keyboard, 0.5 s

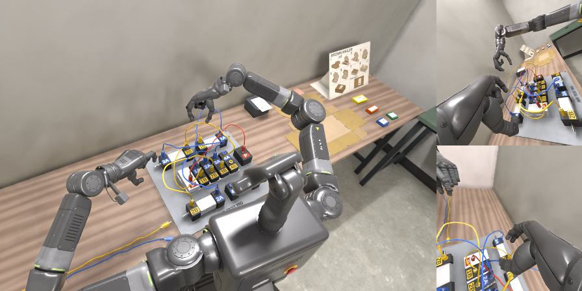R -3 712 737, -7 95 -29, -97 0 24, 45, tips 15 16 124, 23 76 125, 7 77 125, -9 41 66, -21 39 60. L -162 733 493, 33 88 33, -47 46 -75, 39, tips 15 -10 115, 15 -84 117, 6 -44 74, -10 -40 66, -22 -39 59. Base. Camera 1863, 7 76 64, 100 -10 0

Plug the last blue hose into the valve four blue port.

R> s1 x1 L> a49 f87 s52 k9 q13 j5
